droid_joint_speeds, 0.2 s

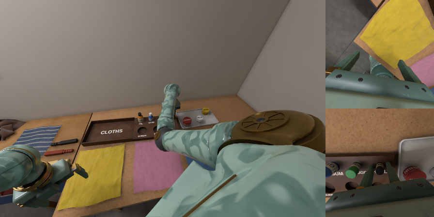R joints 48 -8 56 83 96 127 105, 461 -448 48, 0 0 -100, -41 -91 0, 36. L joints 83 36 -93 111 108 -102 107, 416 131 135, 0 0 -100, -1 -100 0, 110. Torso joints 359. Base. Head -43 43. Camera 119 -57 601, 54 -50 -68, -68 -73 0

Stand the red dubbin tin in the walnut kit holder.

[0.07, -0.03, 0.01, 0.13, -0.22, 0.20, -0.21, 0.31, 0.00, 0.00, 0.00, 0.00, 0.00, 0.00, 0.00, 0.00, 0.000, 0.000, 0.000, 0.00, 0.00, 0.00]
